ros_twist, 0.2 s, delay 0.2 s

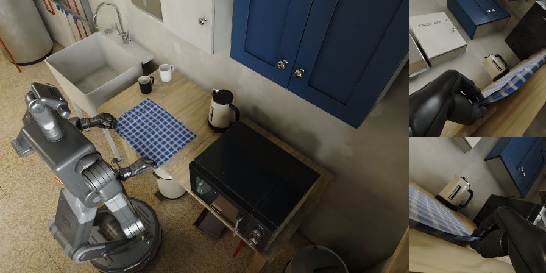R 310 -111 873, 73 -29 -61, 57 -23 79, 0, tips 15 39 125, 21 50 126, 4 48 126, -13 47 122, -27 86 110. L 324 267 876, 63 -53 -57, -44 37 -82, 9, tips 15 -33 125, 21 -57 126, 4 -57 125, -12 -57 122, -28 -58 109. Camera -132 -910 2261, 44 42 -80, 68 -73 0

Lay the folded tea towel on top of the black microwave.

right_twist: {linear: {x: 0.000, y: 0.000, z: 0.000}, angular: {x: 0.00, y: 0.00, z: 0.00}}
right_gripper: {position: 0.000}
right_thumb: {thumb_x: 0.000, thumb_y: 0.000, thumb_z: 0.000}
right_index: {index_x: 0.000, index_y: 0.000, index_z: 0.000}
right_middle: {middle_x: 0.000, middle_y: 0.000, middle_z: 0.000}
right_ring: {ring_x: 0.000, ring_y: 0.000, ring_z: 0.000}
right_little: {little_x: 0.000, little_y: 0.000, little_z: 0.000}
left_twist: {linear: {x: 0.000, y: 0.000, z: 0.000}, angular: {x: 0.00, y: 0.00, z: 0.00}}
left_gripper: {position: 0.000}
left_thumb: {thumb_x: -0.003, thumb_y: -0.018, thumb_z: -0.003}
left_index: {index_x: 0.000, index_y: 0.017, index_z: -0.004}
left_middle: {middle_x: 0.000, middle_y: 0.015, middle_z: 0.000}
left_ring: {ring_x: 0.000, ring_y: 0.020, ring_z: 0.000}
left_little: {little_x: 0.004, little_y: 0.020, little_z: 0.000}
